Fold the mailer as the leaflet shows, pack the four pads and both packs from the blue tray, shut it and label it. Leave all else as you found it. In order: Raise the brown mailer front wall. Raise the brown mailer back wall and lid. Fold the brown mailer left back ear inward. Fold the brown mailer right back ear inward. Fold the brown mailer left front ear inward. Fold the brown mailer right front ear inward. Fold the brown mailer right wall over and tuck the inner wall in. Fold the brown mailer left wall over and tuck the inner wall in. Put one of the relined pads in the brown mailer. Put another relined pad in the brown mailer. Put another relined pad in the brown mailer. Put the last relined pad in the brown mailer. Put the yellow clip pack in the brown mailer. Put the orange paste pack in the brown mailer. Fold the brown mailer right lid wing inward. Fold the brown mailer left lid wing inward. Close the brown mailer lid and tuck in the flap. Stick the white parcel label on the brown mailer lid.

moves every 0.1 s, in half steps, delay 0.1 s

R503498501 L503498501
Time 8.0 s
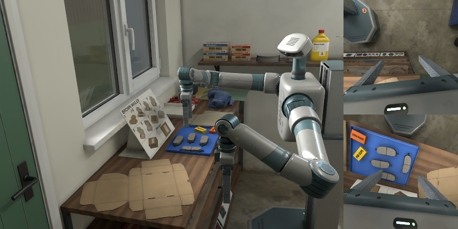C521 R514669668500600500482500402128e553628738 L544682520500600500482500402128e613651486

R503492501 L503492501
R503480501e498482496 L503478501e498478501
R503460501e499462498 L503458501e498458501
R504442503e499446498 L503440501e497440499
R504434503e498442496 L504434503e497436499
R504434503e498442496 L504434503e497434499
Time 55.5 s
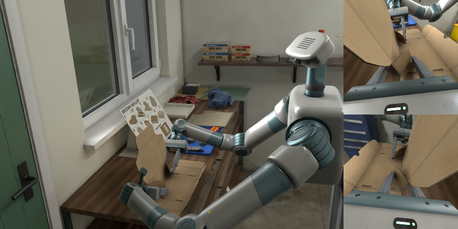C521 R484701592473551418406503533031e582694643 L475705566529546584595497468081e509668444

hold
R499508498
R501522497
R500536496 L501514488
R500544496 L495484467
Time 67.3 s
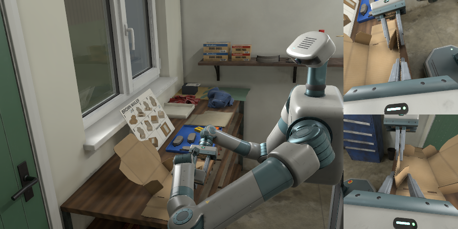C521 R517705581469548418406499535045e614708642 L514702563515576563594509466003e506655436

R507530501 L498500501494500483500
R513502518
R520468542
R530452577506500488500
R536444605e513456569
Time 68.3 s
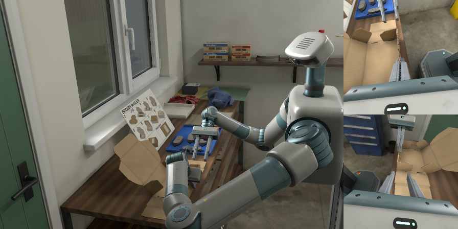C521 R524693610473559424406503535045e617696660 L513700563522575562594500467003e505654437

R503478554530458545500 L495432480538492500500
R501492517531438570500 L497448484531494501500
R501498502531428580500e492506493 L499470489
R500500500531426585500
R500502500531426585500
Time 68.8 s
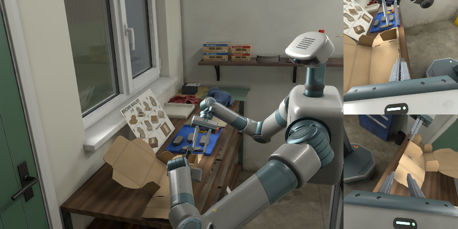C521 R524689620474565429407463500045e614688667 L512690560518562576596507472003e511655425

R500500500531424585500
R501500502530426583500
R505506524528436569500
R508514554524448551500e510478522
R512522581523458535500e520458542
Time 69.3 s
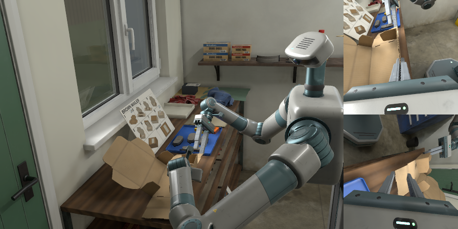C521 R524690622473566429452427451045e615689666 L512690560518562577596507472003e511655424

R512522585523464529500e516454543
R502516537518474520500 Le498496501
R486508471 L502500499500500500500
R476502425 L502522504490500502500
R473502415 L503548507480500505500
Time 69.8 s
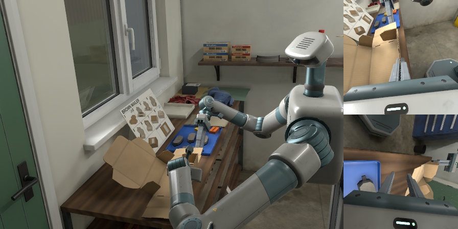C521 R524693629477570432476428435045e616683672 L512690560518562577596507472003e511654424

R482500438500500500500 L506570513471500509500
R492498464 L507574514468502511500
R492486464 L505556511475502508500
R486472447 L506534504
R478462426
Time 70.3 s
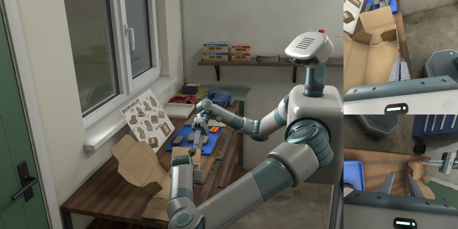C521 R520693618477570433476429434045e611686668 L513701563514575564595507470003e507655434

R474464417 L504512498
R481474436
R491488467
R508510521505500497500e504498503
R523530567514500496500e527490520
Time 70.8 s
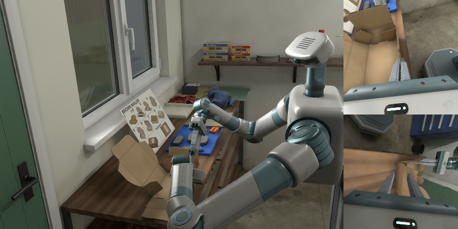C521 R517688606477570433476429434045e602686664 L513702563514576564595507470003e506655435

R530554596520500495500
R532568600522500494500
R523556573517500494500
R515532541
hold
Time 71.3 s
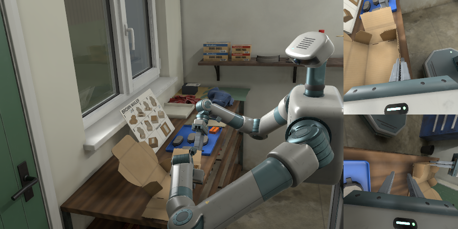C521 R522698623480578441473438426045e610684669 L513702563514576564595507470003e506655435

hold
hold
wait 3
R501496497
hold
hold
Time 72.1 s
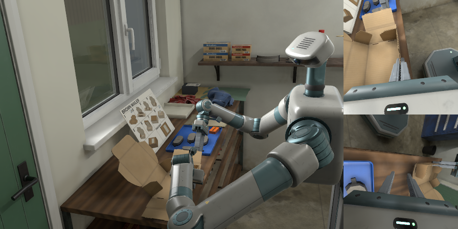C521 R522699624480579442473439426045e611684670 L513702563514576564595507470003e506655435

R501498497
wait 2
L504512498498500501540
L504512498498500501540
L503504501500500500540
L502496499500500500540
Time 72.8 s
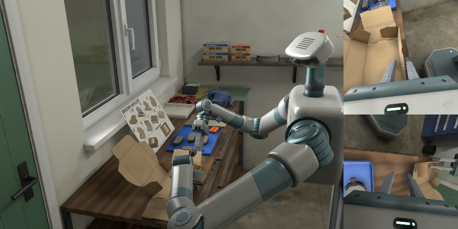C521 R522699624480579442473439426045e611684670 L513704563514576563595507470043e506656435

L504496498500500500540
L502498499500500500540
L502498499500500500531
hold
L500480496
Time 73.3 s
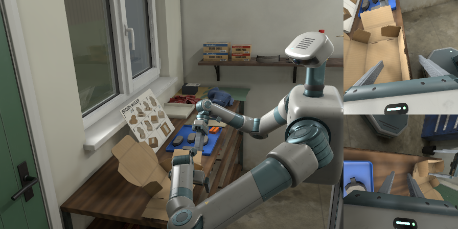C521 R522699624480579442473439426045e611684670 L513703563514576563595507470128e506656435

L498444490502502499500
L490414487507500497500
L474406488516500492500e502464466
L462422489525500488500e513480456
L450448493535502486500
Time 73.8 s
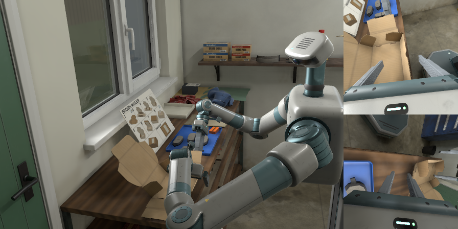C521 R522699624480579442473439426045e611684670 L511693561515574565595506470128e505651433

L445472497539502484500
L442484499542500482500
L440490500542500482500
L440490500542500482500
L440490500541500483500
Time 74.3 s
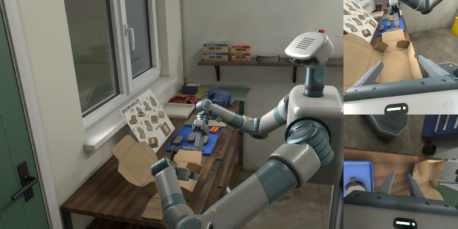C521 R522699624480579442473439426045e611684670 L500686561524553581595503470128e511656425

L440490500541500483500
L441490497541498483500
L441490497541498483500
L454498495535498481500
L481514493520498477500
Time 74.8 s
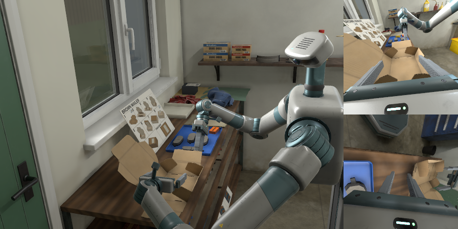C521 R522699624480579442473439426045e611684670 L488684560529525592596499470128e517671428

L515526490508498479500
L542524487499498485500
L554520483501500497500
L550526483502500513500
L536536487504500518500
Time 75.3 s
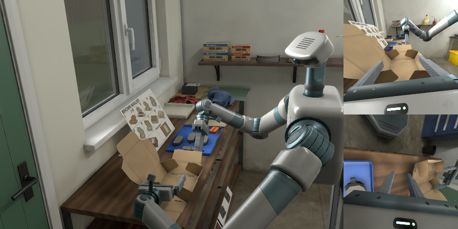C521 R522698624480579442473439426045e611684670 L489686559530513595595491471128e522678428

L519546489502500514500
L507546492
L499540494
L497540495
hold
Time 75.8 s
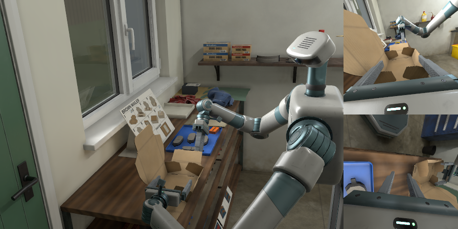C521 R523698624480579442473439426045e611683670 L494689557529512595596501471127e526681426

hold
hold
L486540498497500499463
L479542499
L478542500
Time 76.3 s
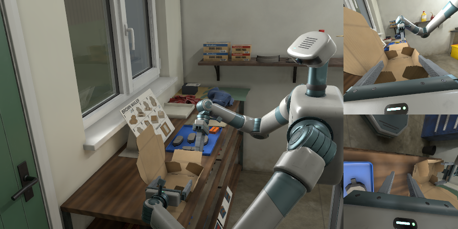C521 R523698624480579442473439426045e611684670 L494690557529513595596500471112e526681426

L493534499501502502500
hold
hold
hold
R492488479485500505500
R485476459471500509500
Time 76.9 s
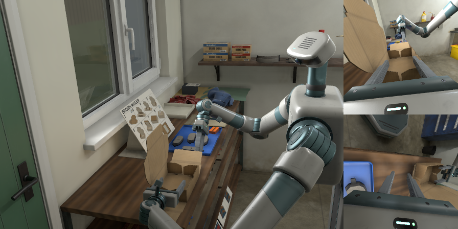C521 R523698624480579442473439426045e611684670 L492691558530513595595500470087e525681428

R477468438458500513500
R473464429456500514500
R471466421463500511500
R471468414473500508500
R471474412490500502500
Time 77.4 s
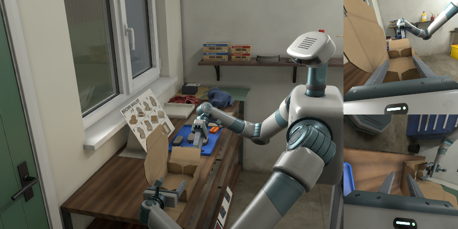C521 R519693613475561425479421442045e611690664 L492691558530513595595500470087e525681428

R471480412506500499500e443508469
R474486422523500493500e426488480
R477492433537500489500e414472486
R482498449544500486500
R487502462546500485500e411442504 L496532497
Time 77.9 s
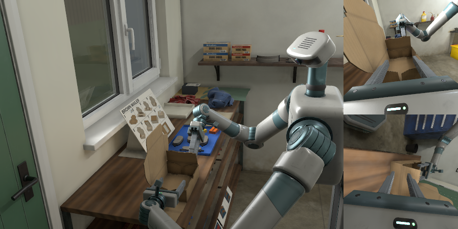C521 R513689596476565428477424439045e599691658 L492691557530513595595500470087e525681428

R491508471546500485500e417432513
R493514481548500484500e421420520
R495522489549500486500e427412523
R498528496549500486500e431408522
R499530503544500486500e436412515
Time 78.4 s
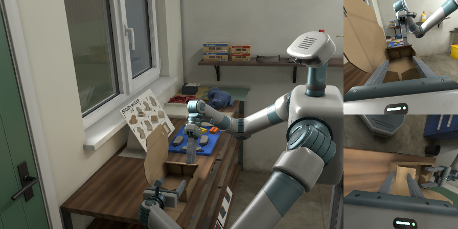C521 R512690591484587454471451418045e582677660 L492691558530513595595500470087e525681428

R501528506542500487500e438420505
R502526508541500485500e438426494
R501526506542500487500e436430486
R500528504541500487500e437434479
R500532504537500489500e442440476
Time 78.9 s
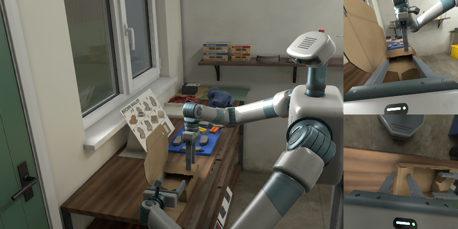C521 R512696591493598483467481407045e569661661 L492691558530512595595500470087e525681428

R500536504527500492500e461458483
R500538504517500494500e479474492
R500538504e494486501
R502536504e500490504
R500526504
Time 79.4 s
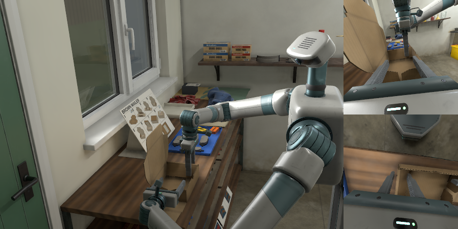C521 R512702592498600501467500406045e561652659 L492691558530512595595500470087e525681428

hold
hold
R500504500
hold
hold
R500502504499500498460
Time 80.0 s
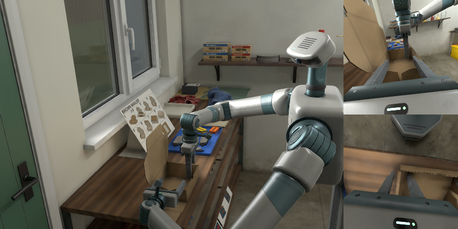C521 R512706593498600501467500406045e562652660 L492691558530512595595500470087e525681428

R502500510499500498460
R502500510500500500460
R502502513502502499490
R500502504504502498493
R497502499504502498485
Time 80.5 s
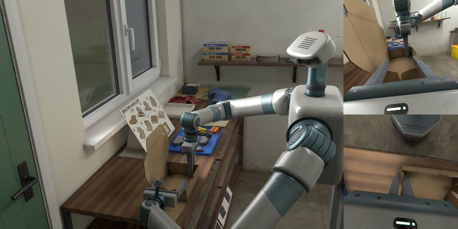C521 R513705594498600500467499405016e563652661 L492691558530513595595500470087e525681428

R497500499502500499500
R497500499
hold
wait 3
L508500503491488500460e502478471
L518472514485476501460
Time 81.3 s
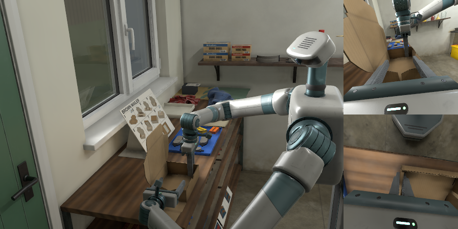C521 R513706594499600501468501405009e563651660 L492691557530513595595500470087e525681428

L526456541482468500460
L528442573486468502460
L526458603490474502461
L520476617492480502500
L514490619494486501500
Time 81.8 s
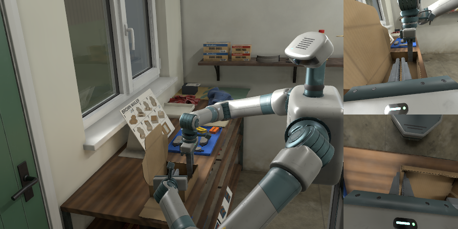C521 R512706594499600501467501406009e563651661 L496684569511524597599498490007e520670423

L512494614494488501500
L514496609494488501500e458502597
L515496612495488503500e496570613
L512498600494488501500e532620615
L503500567e536602585
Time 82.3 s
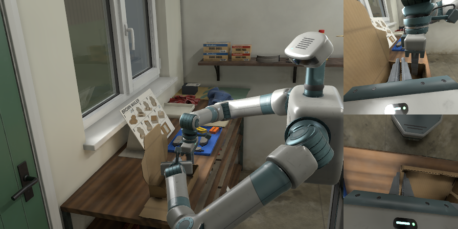C521 R512706594499600501467501406009e563651661 L499683593503527596600498497007e509666441

Le526558545
L498500505500496500500
hold
L502500499
R502500499500500500509
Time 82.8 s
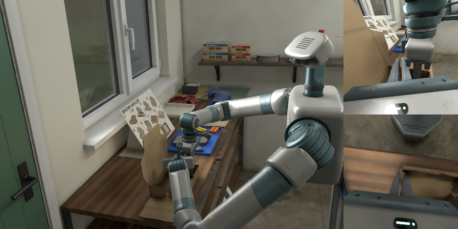C521 R512706594499600501467501406009e563651661 L499683599500529596600498501007e514679452

L503510501499498494500
L502522499499494485500e524534509
L504536498500494482500e537554513
L502544499e547562515
L503546501e545558516
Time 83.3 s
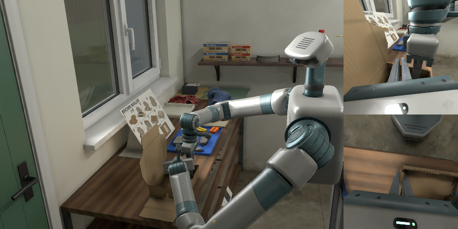C521 R512706594499600501467500406009e563651661 L499687599499529596600491503007e516683453

L502550499e545554516
L503552501e537542513
L503552501e523528511
hold
hold
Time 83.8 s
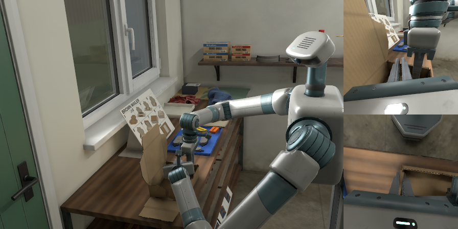C521 R512706594499600501467501406010e563651661 L498689599499523597599490503008e524692455

hold
hold
hold
hold
R502498499500500500490 L503504496485506510537
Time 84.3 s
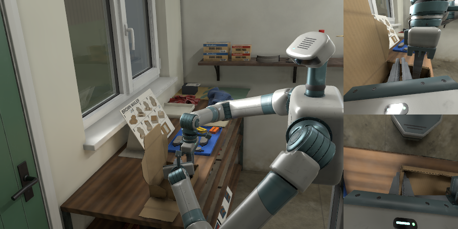C521 R512706594499600501467500406010e563652661 L498689599499522597599489503008e525693455

L502464486484512518500
L499442452486516527500
L497426413492518530500
L497440377495520531500
L495454363497522530500
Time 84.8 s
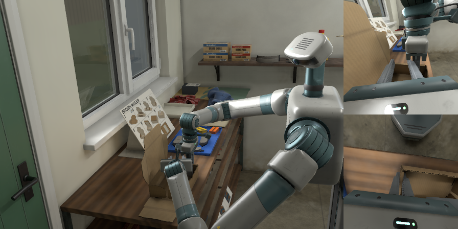C521 R512706594499600500467500406009e563652661 L498681590503529596600503496045e520686450

L492468367496524533500
L489474375497528535500
L490484385496530537500
L488488395496532539500
L489494401497532541500
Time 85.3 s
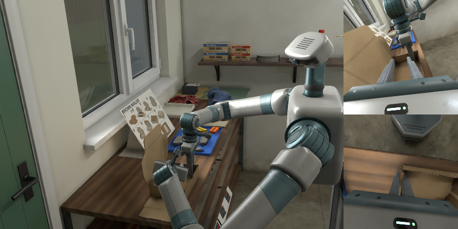C521 R512706594499600501467500406009e563651661 L495676564512534593594526478045e520675428

L487494407497532541500
L488496408497530541500
L485496408496530539500
L488498408496530539500
L486498409496530539500
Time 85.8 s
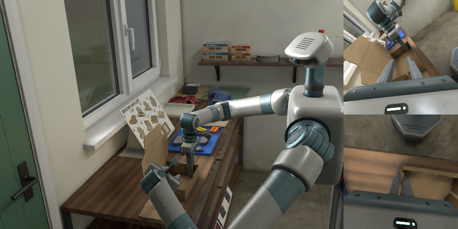C521 R512706594499600501467500406009e563651661 L492675545521540589576550459045e524669417

L487502411495530540500
L485508416495530540500
L485512421495530540500
L484520428495530540500
L484524433496530539500
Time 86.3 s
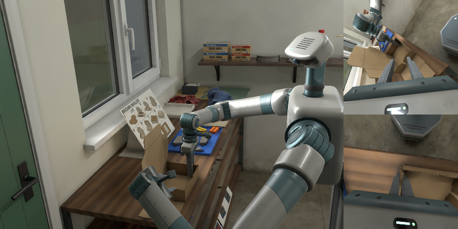C521 R512706594499600501467500406009e563651661 L489676528526550583549567444045e526664410

L483528435497530541500
L483528435496530539500
L483530435495530540500
R501500502488500503500 L483528435495530540500
R502500504477500508500 L481530436496530542500
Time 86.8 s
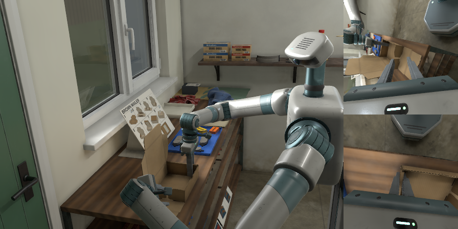C521 R512706594499600501467500406009e563651661 L485682514528559576516575436045e527662407

R503498505468500511500 L482532438496530542500
R505498506464500513500 L484540443495528540500
R504498505473500508500 L490564465496522533500e510504493
L499586489496516524500
L509574520497510512500
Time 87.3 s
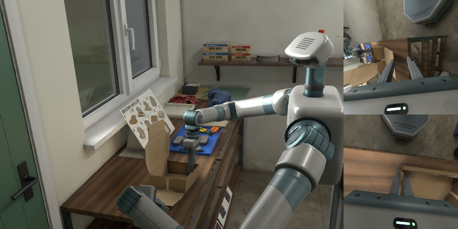C521 R513706594492598481468479408009e574655668 L481691503524568569483573434045e530660404

L514544540
L518514551
R503500501500500500500 L521500554
R502502499512500497500 L519494549
R502504499523500492500 L515488537
